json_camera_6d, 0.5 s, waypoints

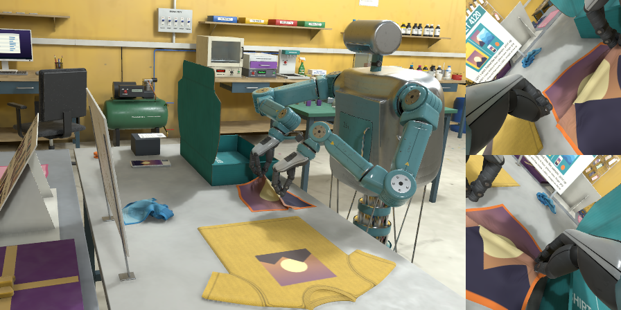R 101 67 1673, -5 96 27, -92 6 -38, 0, tips 15 39 124, 22 50 125, 5 50 124. L 160 118 1495, -5 96 27, 97 -1 24, 0, tips 13 -46 123, 22 -48 125, 4 -51 125. Base. Camera 568, 5 -96 -27
{"right": {"position": [0.101, 0.067, 1.673], "rotation": [0.383, 0.268, -0.884, -0.923, 0.058, -0.381], "gripper": 0.000, "thumb": [0.015, 0.039, 0.124], "index": [0.022, 0.050, 0.125], "middle": [0.005, 0.050, 0.124]}, "left": {"position": [0.160, 0.118, 1.495], "rotation": [-0.234, -0.276, 0.932, 0.971, -0.015, 0.240], "gripper": 0.000, "thumb": [0.013, -0.046, 0.123], "index": [0.022, -0.048, 0.125], "middle": [0.004, -0.051, 0.125]}, "base": [0.000, 0.000, 0.000]}

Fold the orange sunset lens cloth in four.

{"right": {"position": [0.100, 0.065, 1.671], "rotation": [0.383, 0.267, -0.884, -0.922, 0.057, -0.382], "gripper": 0.000, "thumb": [0.019, 0.073, 0.108], "index": [0.018, 0.028, 0.113], "middle": [0.005, 0.040, 0.119]}, "left": {"position": [0.160, 0.116, 1.495], "rotation": [-0.234, -0.276, 0.932, 0.971, -0.014, 0.239], "gripper": 0.000, "thumb": [0.014, -0.044, 0.123], "index": [0.023, -0.050, 0.125], "middle": [0.003, -0.051, 0.126]}, "base": [0.000, -0.001, 0.000]}
